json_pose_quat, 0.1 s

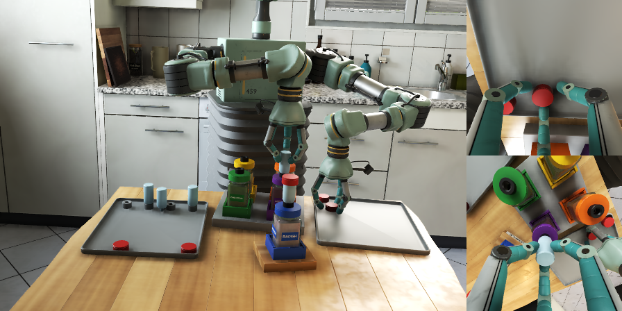R 491 -37 191, 0 0 -100, -16 99 0, 21, tips 0 -17 145, 17 10 144, -16 9 144. L 412 141 20, 0 0 -100, 97 26 0, 46, tips 0 31 147, 27 -16 147, -27 -16 147. Base. Camera 1587 -380 525, -94 18 -28, 18 98 4
{"right": {"position": [0.491, -0.037, 0.191], "rotation": [0.000, 0.082, -0.997, 0.001], "gripper": 0.021, "thumb": [0.000, -0.017, 0.145], "index": [0.017, 0.010, 0.144], "middle": [-0.016, 0.009, 0.144]}, "left": {"position": [0.412, 0.141, 0.020], "rotation": [0.001, -0.609, -0.793, 0.000], "gripper": 0.046, "thumb": [0.000, 0.031, 0.147], "index": [0.027, -0.016, 0.147], "middle": [-0.027, -0.016, 0.147]}, "base": [0.000, 0.000, 0.000]}

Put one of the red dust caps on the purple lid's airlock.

{"right": {"position": [0.491, -0.037, 0.197], "rotation": [0.000, 0.083, -0.997, 0.001], "thumb": [0.000, 0.013, 0.126], "index": [-0.018, -0.010, 0.116], "middle": [0.019, -0.012, 0.115]}, "left": {"rotation": [0.001, -0.609, -0.793, -0.002], "gripper": 0.047, "thumb": [0.000, 0.032, 0.147]}}
